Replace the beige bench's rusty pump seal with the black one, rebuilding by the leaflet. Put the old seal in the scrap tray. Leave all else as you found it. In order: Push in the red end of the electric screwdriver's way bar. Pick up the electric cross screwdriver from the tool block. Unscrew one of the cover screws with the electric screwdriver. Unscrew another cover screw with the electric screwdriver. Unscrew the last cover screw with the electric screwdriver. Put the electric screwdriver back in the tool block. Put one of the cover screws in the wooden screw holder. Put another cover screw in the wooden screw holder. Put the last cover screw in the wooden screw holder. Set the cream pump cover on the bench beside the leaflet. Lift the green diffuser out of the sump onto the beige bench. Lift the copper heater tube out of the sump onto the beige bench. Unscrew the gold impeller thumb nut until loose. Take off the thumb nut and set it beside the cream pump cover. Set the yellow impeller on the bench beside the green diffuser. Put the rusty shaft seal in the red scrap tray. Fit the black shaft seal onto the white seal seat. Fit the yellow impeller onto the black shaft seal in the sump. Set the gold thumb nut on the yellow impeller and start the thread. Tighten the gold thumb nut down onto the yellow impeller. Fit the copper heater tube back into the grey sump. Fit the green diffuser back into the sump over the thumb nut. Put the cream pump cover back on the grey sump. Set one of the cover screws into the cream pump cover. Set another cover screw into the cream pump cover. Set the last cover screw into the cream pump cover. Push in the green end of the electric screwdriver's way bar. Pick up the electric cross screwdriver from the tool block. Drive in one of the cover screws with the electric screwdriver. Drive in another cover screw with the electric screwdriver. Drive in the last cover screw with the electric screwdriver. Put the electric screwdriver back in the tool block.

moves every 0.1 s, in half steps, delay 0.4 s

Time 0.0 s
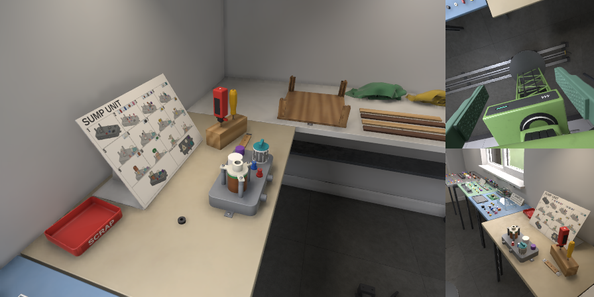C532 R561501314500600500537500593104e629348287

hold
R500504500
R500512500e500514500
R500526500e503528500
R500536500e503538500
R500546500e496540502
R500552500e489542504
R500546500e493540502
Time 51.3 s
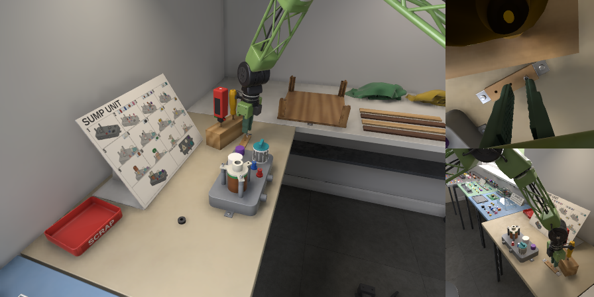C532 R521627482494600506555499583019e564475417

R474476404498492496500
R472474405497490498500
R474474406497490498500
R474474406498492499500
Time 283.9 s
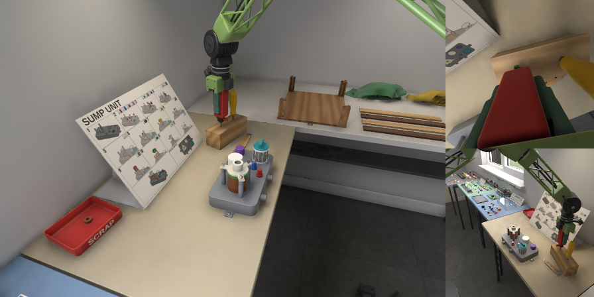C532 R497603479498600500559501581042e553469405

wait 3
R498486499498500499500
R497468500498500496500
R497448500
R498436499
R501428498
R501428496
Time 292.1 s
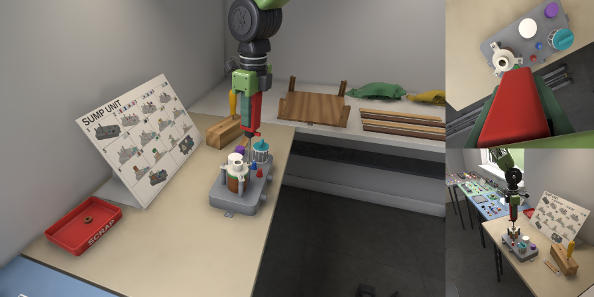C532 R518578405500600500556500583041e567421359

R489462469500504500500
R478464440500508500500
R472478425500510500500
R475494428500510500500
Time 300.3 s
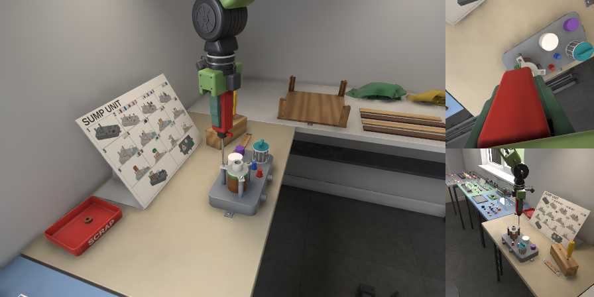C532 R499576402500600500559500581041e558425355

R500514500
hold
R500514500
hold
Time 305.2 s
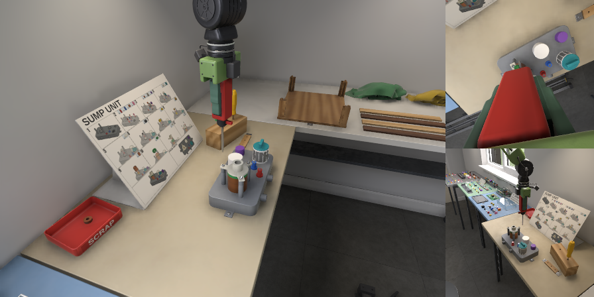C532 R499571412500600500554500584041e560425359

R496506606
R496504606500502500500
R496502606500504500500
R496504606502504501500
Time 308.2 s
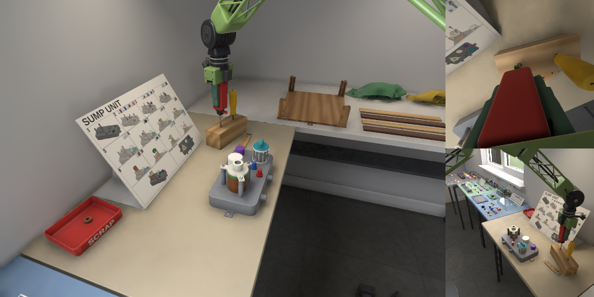C532 R496597479500600500559500580041e553467404

hold
hold
R498500499500500500520
hold
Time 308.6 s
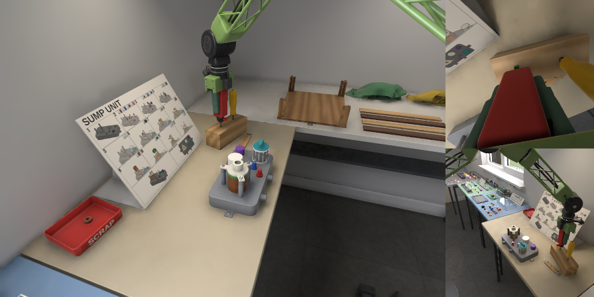C532 R496603479500600500559500580041e552470406

hold
hold
hold
hold
hold
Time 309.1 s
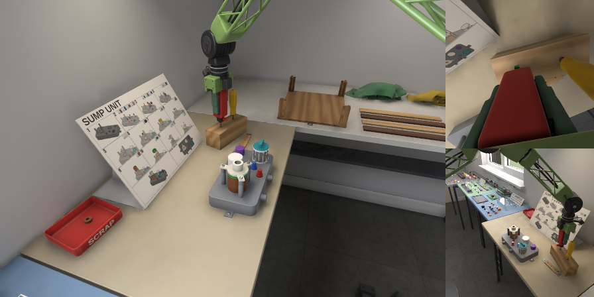C532 R496603479501600500559500580049e552470406

hold
hold
hold
R500480500
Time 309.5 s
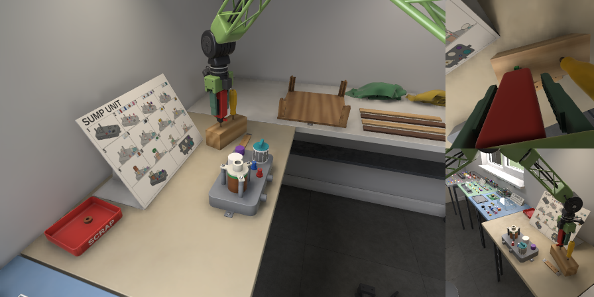C532 R496603479500600500559500580061e552470406

R502458501
R503442500
R500440500
R498438499
R500438500
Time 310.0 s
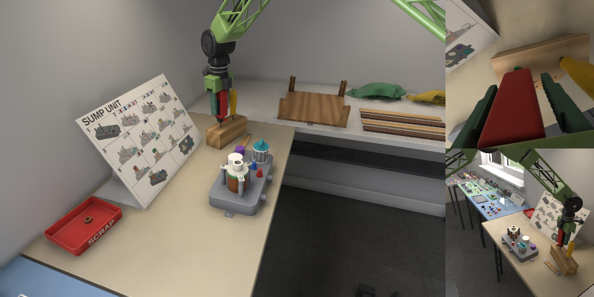C532 R496601479500600500559500580061e552469405

R500436497
R503438487
R508454451
R515472415
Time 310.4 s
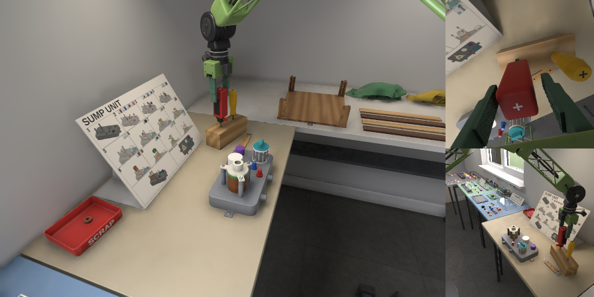C532 R496588479500600500559500580061e555462402

R516482398
R514488400
R513492419
R510492442
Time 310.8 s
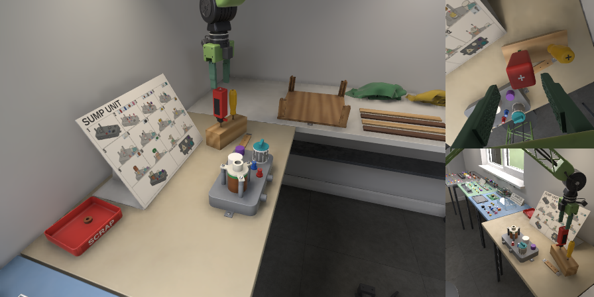C532 R497576474500600500559500580061e558453396

R505496471
hold
hold
hold
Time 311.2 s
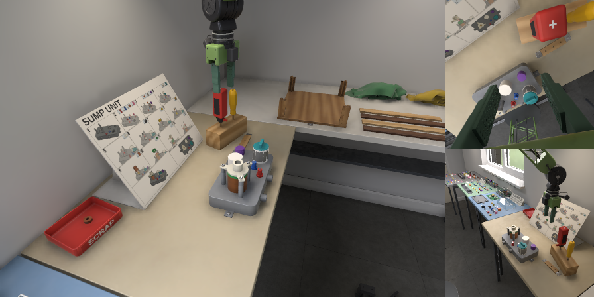C532 R500572453500600500559500580061e561440383

hold
hold
hold
hold
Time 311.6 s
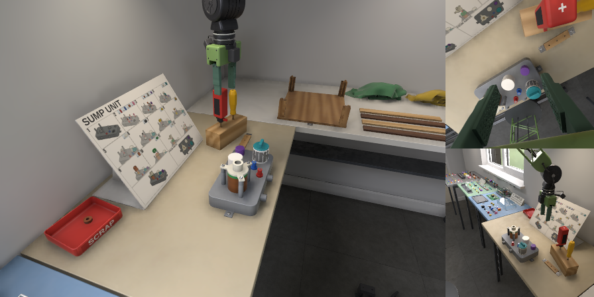C532 R501572450500600500559500580061e561438381

hold
hold
hold
hold
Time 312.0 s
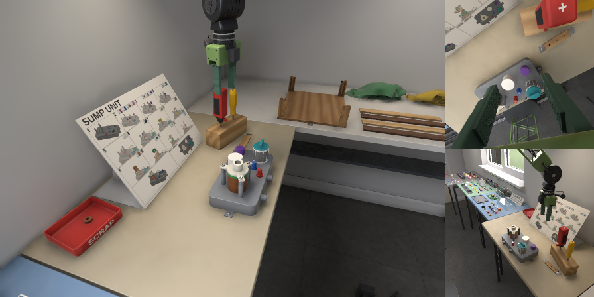C532 R501572450500600500559500580061e561438381

hold
hold
hold
hold
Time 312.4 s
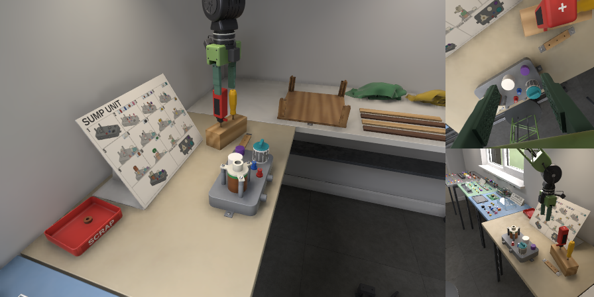C532 R501572450500600500559500580061e561438381

done
